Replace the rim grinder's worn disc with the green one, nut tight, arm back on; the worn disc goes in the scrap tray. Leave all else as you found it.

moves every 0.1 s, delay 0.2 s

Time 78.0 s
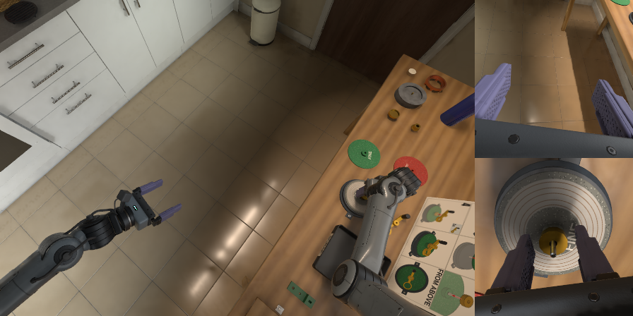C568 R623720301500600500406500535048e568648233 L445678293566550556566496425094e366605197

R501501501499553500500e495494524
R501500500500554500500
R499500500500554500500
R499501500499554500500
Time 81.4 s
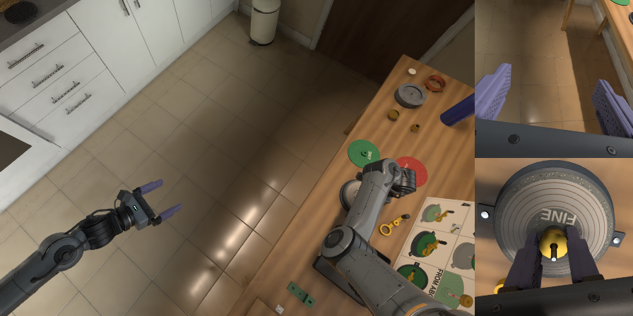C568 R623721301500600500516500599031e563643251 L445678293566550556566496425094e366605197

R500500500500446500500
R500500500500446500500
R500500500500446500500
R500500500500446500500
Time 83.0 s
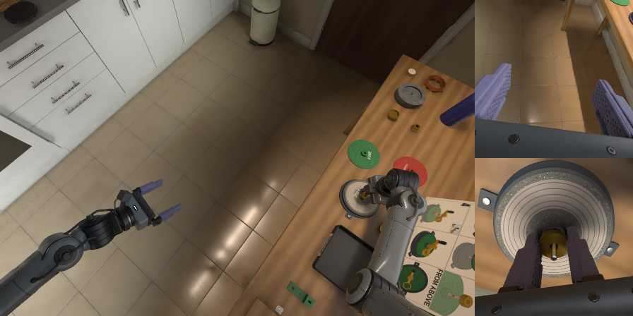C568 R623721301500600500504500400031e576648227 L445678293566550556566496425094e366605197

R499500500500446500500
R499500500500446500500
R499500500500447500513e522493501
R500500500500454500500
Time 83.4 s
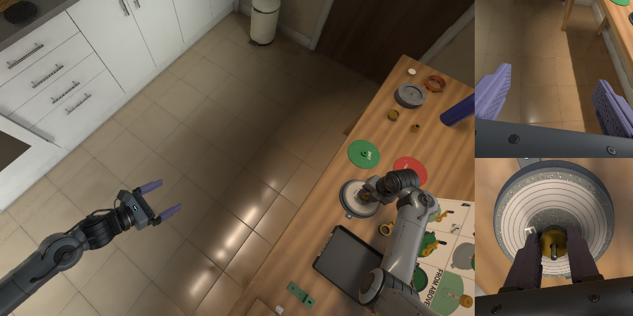C568 R623721301500600500577500436031e583647227 L445678293566550556566496425094e366605197

R500500500500464500500
R500500500500480500500
hold
R500500500500500500500
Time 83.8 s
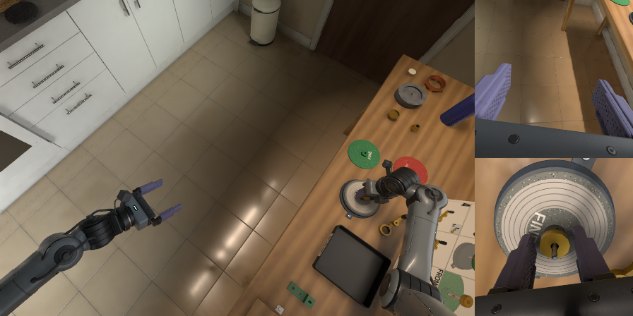C568 R623721301500600500600500494044e593644228 L445678293566550556566496425094e366605197

hold
hold
hold
R500500500500523500500e486506500
R500500500500546500500
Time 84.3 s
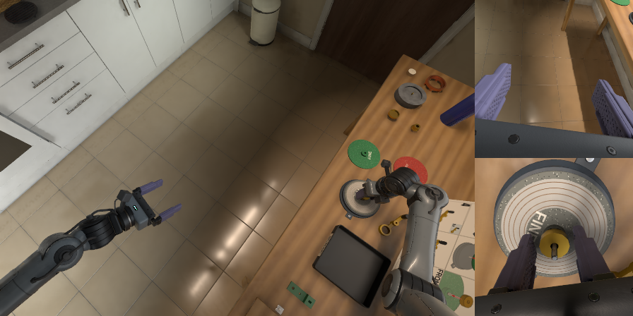C568 R623721301500600500600500496044e594643228 L445678293566550556566496425094e366605197

R498501500500554500500
R500500500500555500500
R501499500500555500500
R500500500500554499500
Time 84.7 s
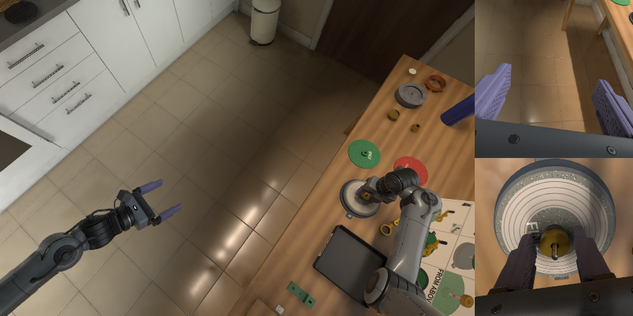C568 R623721301500600500576500435044e586646228 L445677293566550556566496425094e366605197

R499500500500554499500
R500500499500554500500
R500500500500554500500
R500500501499553500500
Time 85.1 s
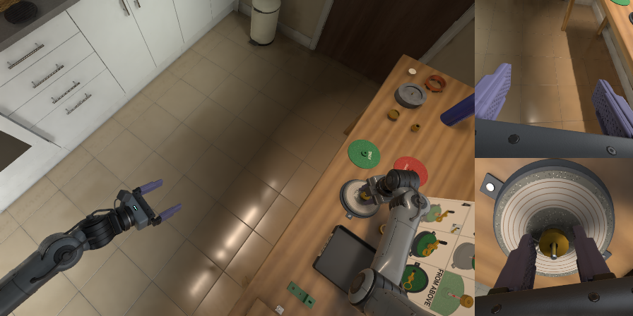C568 R623720301500600500502500400044e578648227 L445677293566550556566496425094e366605197

R500500500499553500500
R500500500500554499500
R500500500500554499500e490500505
R500500500500554500500
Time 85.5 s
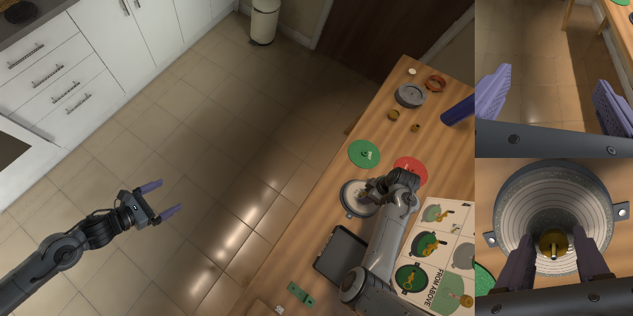C568 R623720301499600500428500431044e573649228 L445677293566550556566496425094e366605197

R500500501500554500500
R500500500499553500500
R500500500499553500500
R500500500499554500500
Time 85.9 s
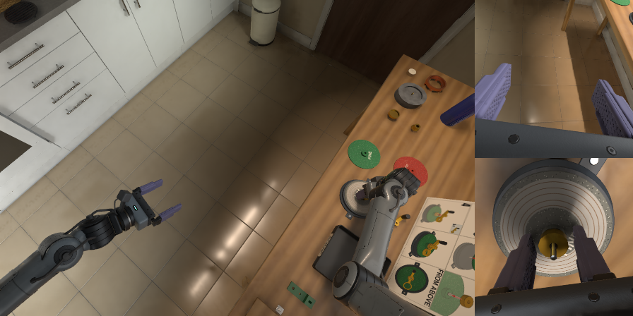C568 R623721301500600501400500507044e569648231 L445678293566550556566496425094e366605197

R500500500500554500500
R501500500500554499500
R500500500499554500500e495493523
R500500501499554500500
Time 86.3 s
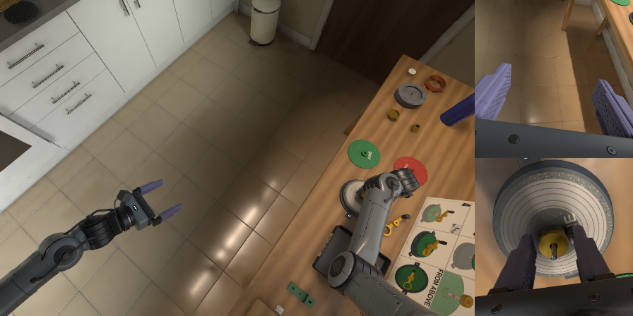C568 R623721301500600501438499579044e567647237 L445678293566550556566496425094e366605197

R500500501500553500500
R500500500500553500500
R500500499499554500500
R500500500499554500500
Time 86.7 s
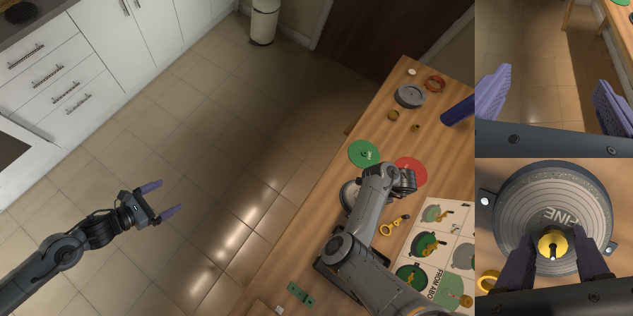C568 R623721301500600501517499599044e564644247 L445678293566550556566496425094e366605197

R500500501500553500500
R500500500500553500500
R500499500499554500500
R500499500499554500500
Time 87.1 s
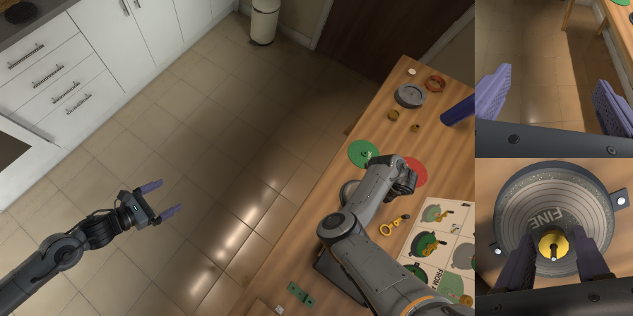C568 R623721301500600501584500554044e560638259 L445678293566550556566496425094e366605197

R500500500500554500500
R500500500500553500460
R500500500499546500460
R501499500499536499460e499492510
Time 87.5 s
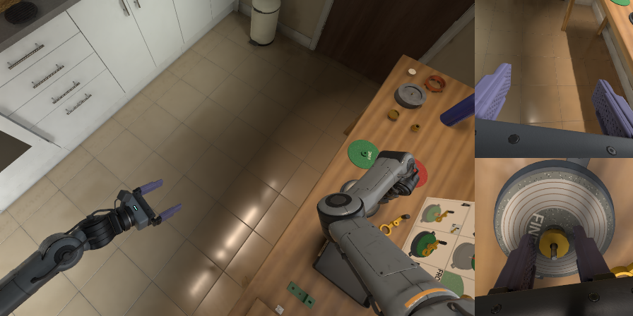C568 R623721301500600500597501474044e558632269 L445678293566550556566496425094e366605197

R500500500500520499500
R499500500500507500460
R499500500500501500470
hold
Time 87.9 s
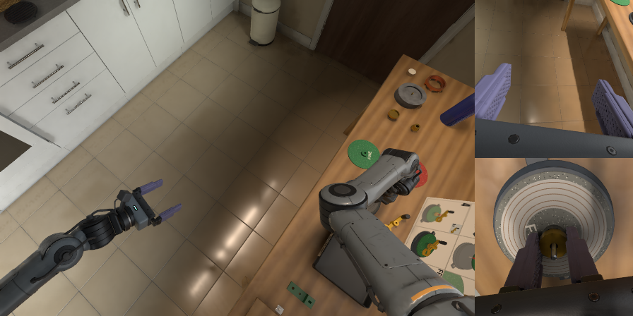C568 R623721301500600500576500435029e557628274 L445678293566550556566496425094e366605197

hold
hold
R500500500500476500500
R500500500500453500500
R500500500500446500500
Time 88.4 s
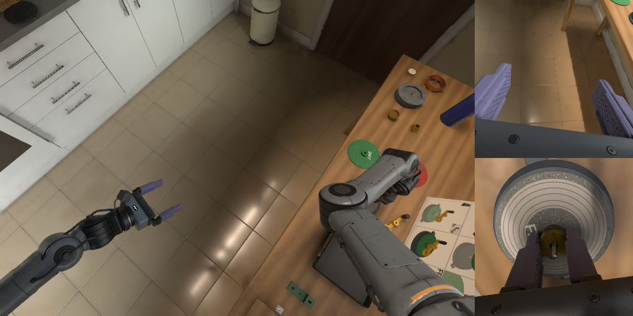C568 R623721301500600500579500438029e557628274 L445678293566550556566496425094e366605197

R500500500500446500500
R500500500500446500500
R500500500500446500500e506516477
R500500500500446500500
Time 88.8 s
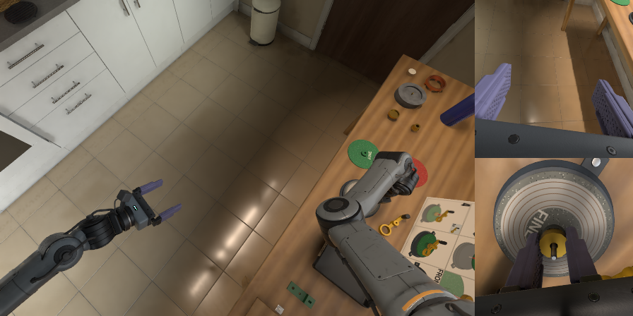C568 R623721301500600500599500516029e558633267 L445678293566550556566496425094e366605197

R500500500500446500500
R500500500500446500500
R500500500500446500500
R500500500500445500500
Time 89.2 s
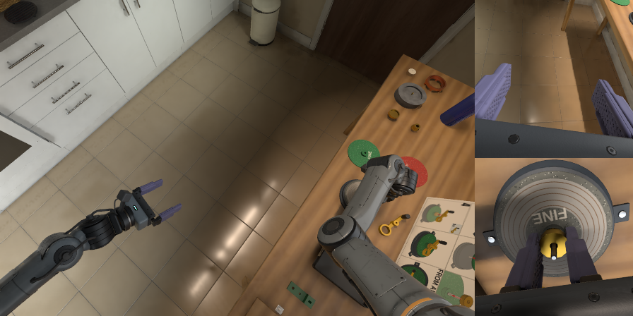C568 R623720301500600500555500584029e561640257 L445678293566550556566496425094e366605197

R500500500500445499500
R500500500500446499500
R500500500500446500500
R500500500500446500500
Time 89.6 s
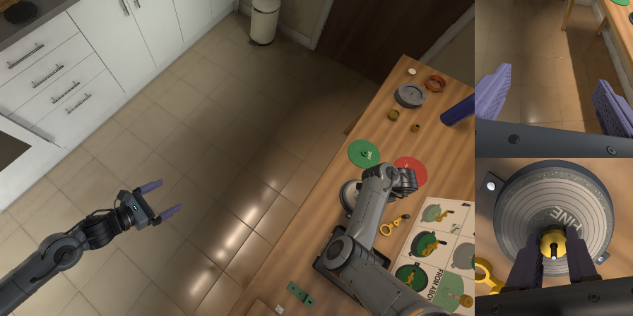C568 R623720301500600500474500597029e565645245 L445678293566550556566496425094e366605197

R500500500500446500500
R500500500500446500500
R500500500500445500500
R500500500500445500500
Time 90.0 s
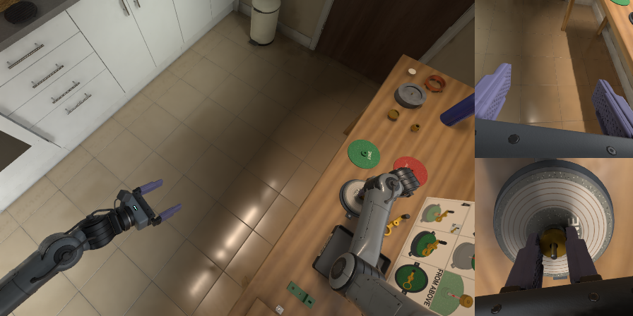C568 R623720301500600500411500546029e567648236 L445678293566550556566496425094e366605197

R500500500500446500500
R500500500500446500500
R500500500500446500500
R500500500500446500500
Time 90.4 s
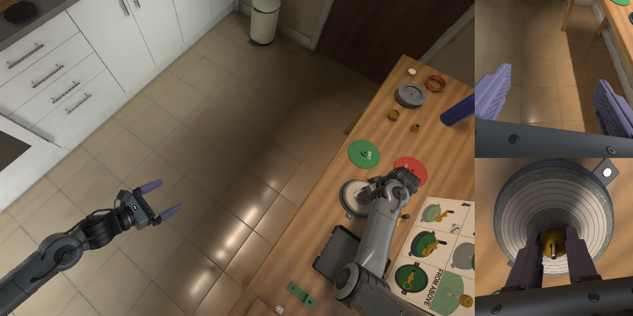C568 R623720301500600500406500465029e570649230 L445678293566550556566496425094e366605197

R500500500500446500500
R500500500500446500500
R500500500500446500500
R500500500500446500500
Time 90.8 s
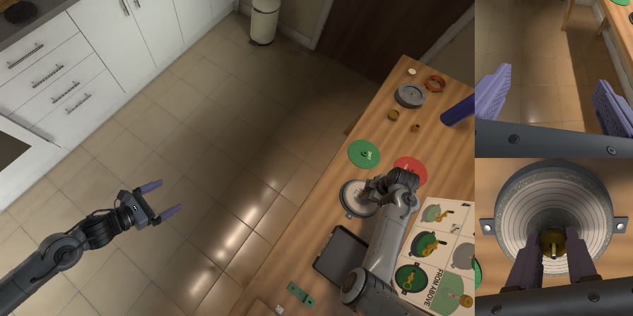C568 R623720301500600500463500407029e573649228 L445678293566550556566496425094e366605197

R500500500500445500500e512498500
R500500500500445500500
R500500500500446500500
R500500500500446500500
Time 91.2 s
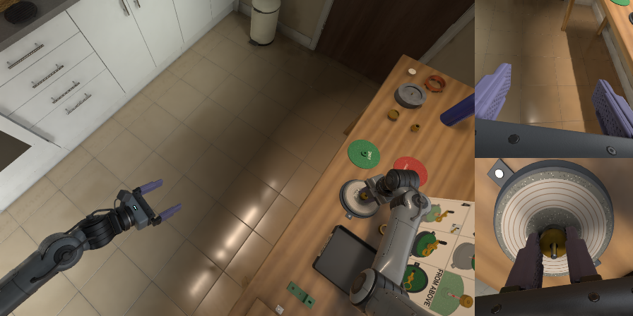C568 R623720301500600500544500410029e578648227 L445678293566550556566496425094e366605197

R500500500500447500515
R500500500500454500500e521493501
R500500500500464500500
R500500500500480500500
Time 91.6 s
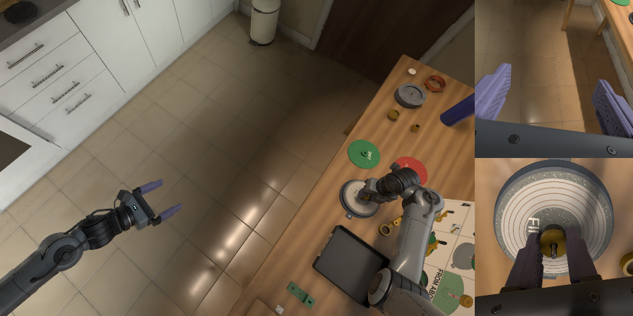C568 R623720301500600500595500470029e588645228 L445678293566550556566496425094e366605197

R500500500500493500500
hold
hold
hold
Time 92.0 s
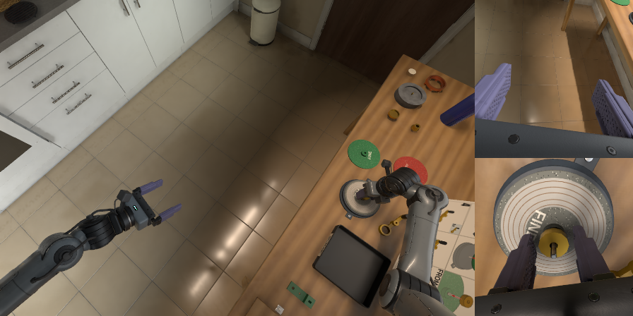C568 R623720301500600500600500496044e593644228 L445678293566550556566496425094e366605197

hold
R500500501500523500500
R500500501500547500500e475508500
R499501500500554500500
R499500500500554500500
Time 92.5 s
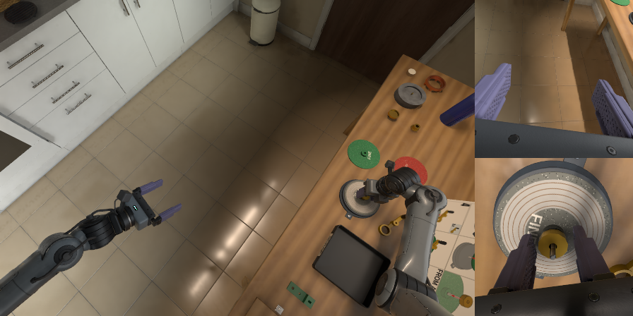C568 R623720301500600500596500472044e591644228 L445678293566550556566496425094e366605197

R501499500500555500500
R500500500500555499500
R499500500500554499500
R500500499500553500500
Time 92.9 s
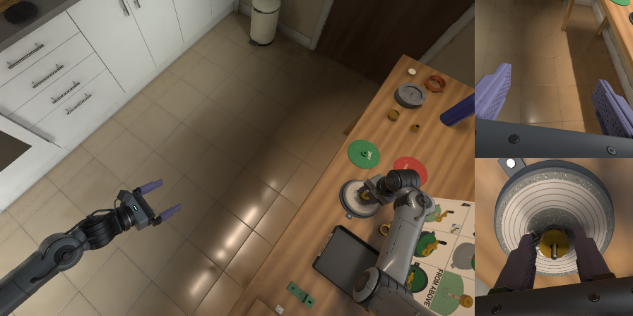C568 R623720301499600500542500409044e580647228 L445678293566550556566496425094e366605197

R501500500500554500500
R500500500500554499500
R499500500500553499500
R500500500500554500500
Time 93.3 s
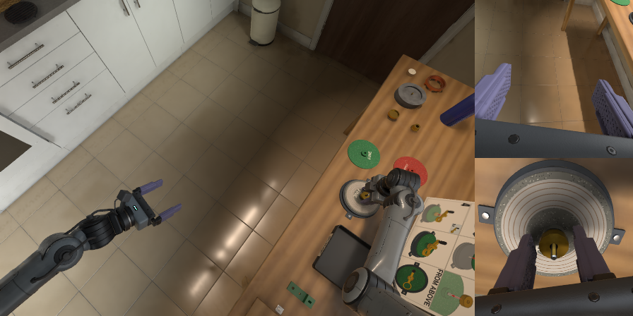C568 R623720301500600500462500408044e574648228 L445678293566550556566496425094e366605197

R500500500499554500500
R500500501499553500500
R500500501500553500500
R500500500500554500500e493499512
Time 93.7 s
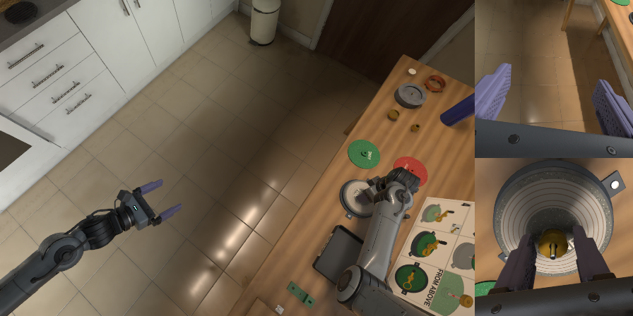C568 R623720301500600500406500466044e571649229 L445678293566550556566496425094e366605197

R500500500500554500500
R500500500499553500500
R501500500499554500500
R501499500500554499500
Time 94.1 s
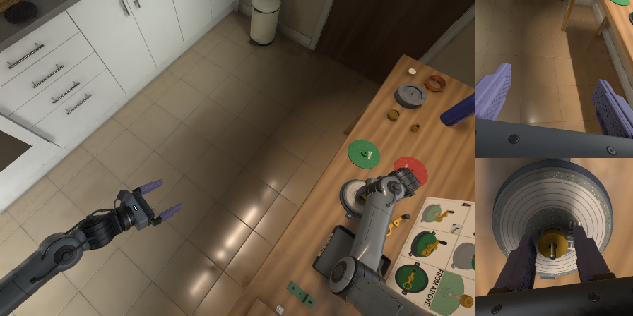C568 R623720301499600501412499547044e567648234 L445678293566550556566496425094e366605197

R500500500500554500500e494494523
R500500500499554500500
R500500501499553500500
R500500500500553500500
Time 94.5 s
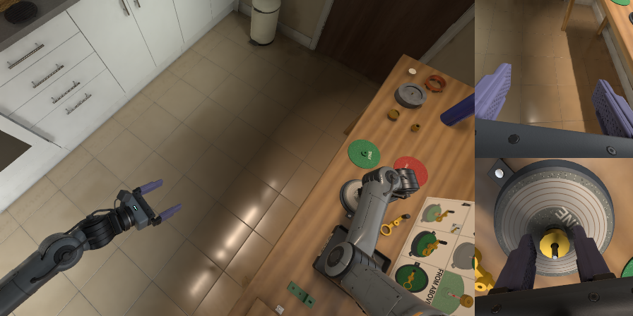C568 R623720301500600501476499597044e565646242 L445678293566550556566496425094e366605197

R499500500500554500500
R500500500499554500500
R500500501499554500500
R500500500500553500500
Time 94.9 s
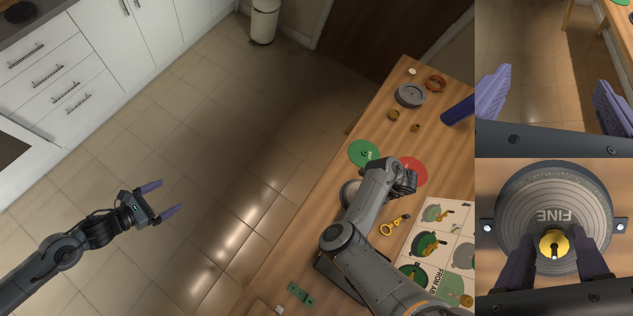C568 R623720301500600501556499583044e561641254 L445678293566550556566496425094e366605197

R500500500500553500500
R500500500499554500500
R500499500499554500500
R500499500500553500460
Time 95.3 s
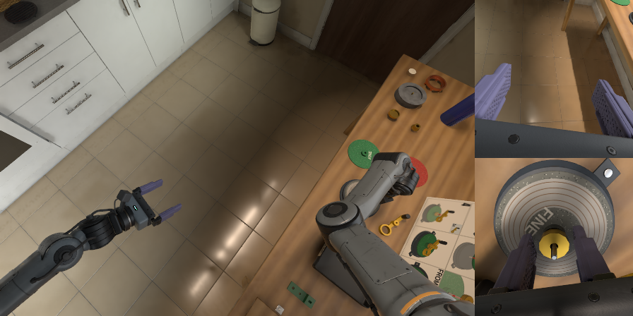C568 R623720301500600500599500516044e558635265 L445678293566550556566496425094e366605197

R500500500500546500460
R500500500500536500460
R501500500500520499500
hold
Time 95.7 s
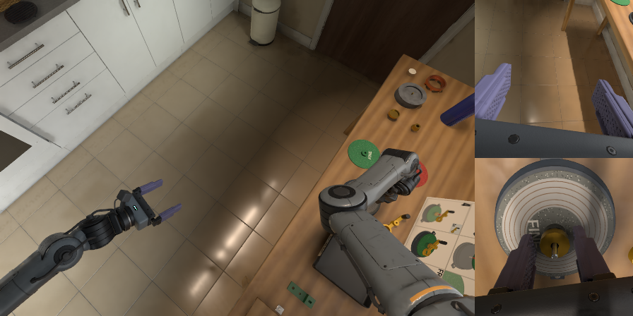C568 R623720301499600500583501444044e557628273 L445678293566550556566496425094e366605197

R500500500499501500469
hold
hold
hold
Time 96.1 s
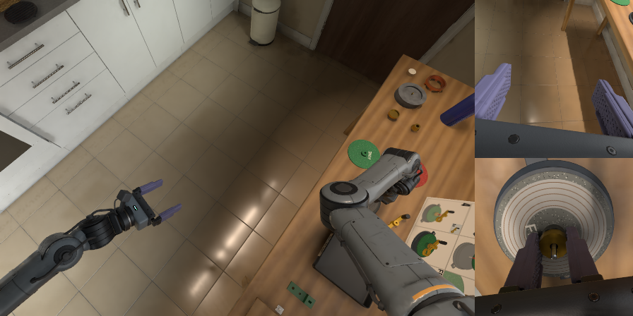C568 R623720301500600500576500435030e557627275 L445678293566550556566496425094e366605197

R500500500500477500500e499509489
R500500500500453500500
R500500500500446500500
R500500500500446500500
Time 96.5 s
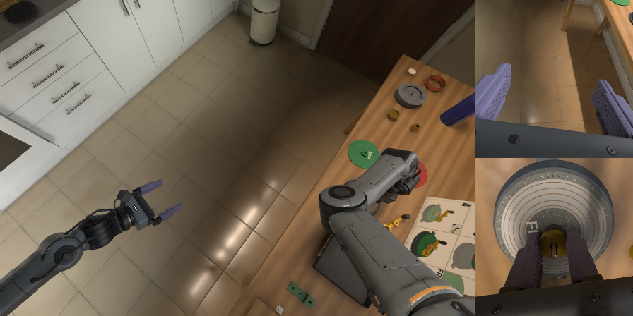C568 R623720301500600500589500455030e558629273 L445678293566550556566496425094e366605197

R500500500500446500500
R500500500500446500500
R500500500500446500500
R500500500500445500500e508515474
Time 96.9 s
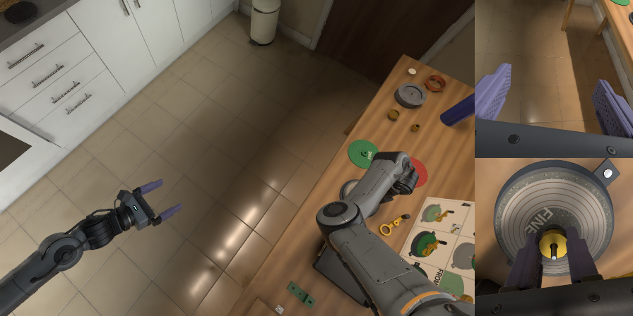C568 R623720301500600500593500536030e559635265 L445678293566550556566496425094e366605197

R500500500500445500500
R500500500500446500500
R500500500500446500500
R500500500500446500500
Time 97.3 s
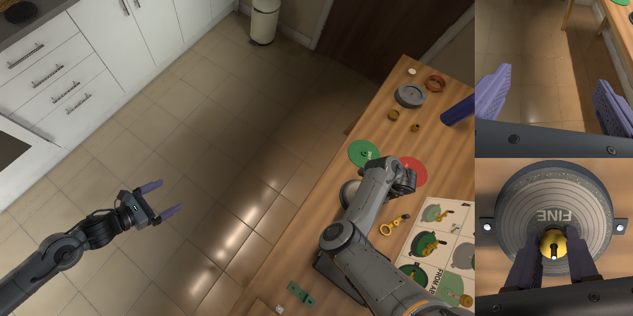C568 R623720301500600500536500593030e562641254 L445678293566550556566496425094e366605197

R500500500500446500500
R500500500500446500500
R500500500500446500500
R500500500500446500500
